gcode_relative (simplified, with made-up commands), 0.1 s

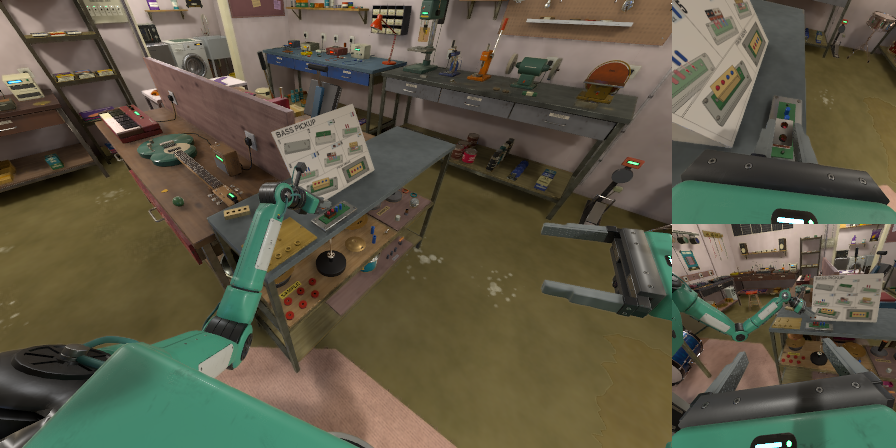R 474 -198 1156, 17 95 -26, 98 -15 10, 110. L 744 295 937, 75 -34 -56, -42 -91 0, 26. Base. Camera 133 28 1445, 69 25 -67, 34 -94 0

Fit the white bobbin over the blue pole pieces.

T2 G91 G1 X12.4 Y-8.1 Z-3.3 A0.0 B0.0 C0.0 S21.7
